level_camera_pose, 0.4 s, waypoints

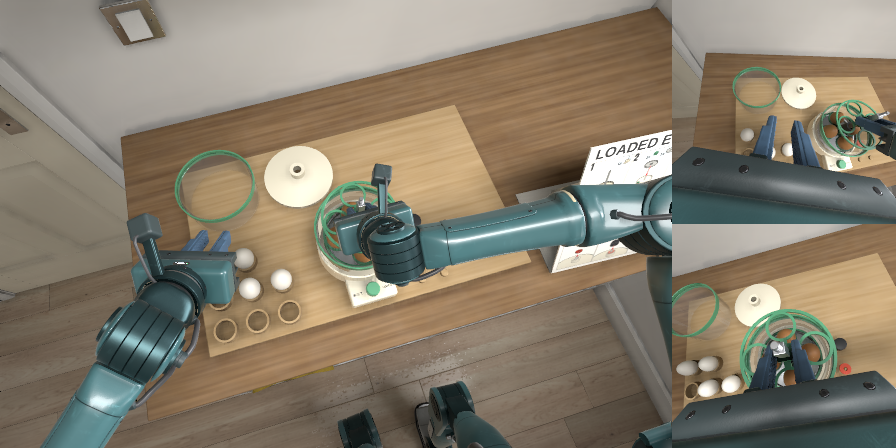R 31 617 259, -16 79 59, 96 -1 28, 21. L -186 524 178, 2 70 72, 100 0 -3, 22. Base. Camera 1682, -2 93 36, 100 2 0
R508654315484579559596499528021 L454631295502570572600500497022 B500500500

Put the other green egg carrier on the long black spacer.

R508662315484579559596500527001 L454631295503570572600500496022
